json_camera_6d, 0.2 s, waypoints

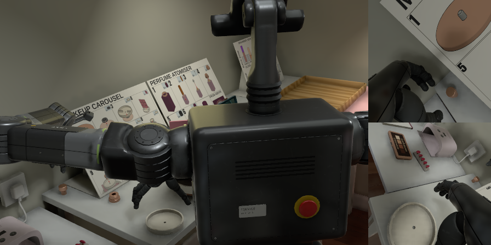R -63 238 1240, 5 93 37, -100 6 1, 96, tips 15 -27 114, 21 120 115, 4 121 116, -12 121 112, -28 118 91. L -401 138 1381, 5 93 37, 65 25 -72, 44, tips 15 -17 124, 24 -76 125, 6 -76 126, -10 -40 66, -22 -39 59. Base. Camera 1524, -6 -93 -37
{"right": {"position": [-0.063, 0.238, 1.240], "rotation": [0.015, 0.374, -0.927, -0.998, 0.055, 0.006], "gripper": 0.096, "thumb": [0.015, -0.027, 0.114], "index": [0.021, 0.120, 0.115], "middle": [0.004, 0.121, 0.116], "ring": [-0.012, 0.121, 0.112], "little": [-0.028, 0.118, 0.091]}, "left": {"position": [-0.401, 0.138, 1.381], "rotation": [0.755, -0.277, 0.594, 0.654, 0.248, -0.715], "gripper": 0.044, "thumb": [0.015, -0.017, 0.124], "index": [0.024, -0.076, 0.125], "middle": [0.006, -0.076, 0.126], "ring": [-0.010, -0.040, 0.066], "little": [-0.022, -0.039, 0.059]}, "base": [0.000, 0.000, 0.000]}

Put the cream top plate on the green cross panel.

{"right": {"position": [-0.063, 0.238, 1.240], "rotation": [0.015, 0.374, -0.927, -0.998, 0.055, 0.006], "gripper": 0.096, "thumb": [0.015, -0.028, 0.114], "index": [0.021, 0.121, 0.115], "middle": [0.004, 0.121, 0.116], "ring": [-0.012, 0.122, 0.112], "little": [-0.029, 0.118, 0.091]}, "left": {"position": [-0.411, 0.158, 1.418], "rotation": [0.754, -0.282, 0.593, 0.654, 0.254, -0.712], "gripper": 0.044, "thumb": [0.015, -0.017, 0.124], "index": [0.024, -0.076, 0.125], "middle": [0.006, -0.076, 0.126], "ring": [-0.010, -0.040, 0.066], "little": [-0.021, -0.039, 0.060]}, "base": [0.000, 0.000, 0.000]}
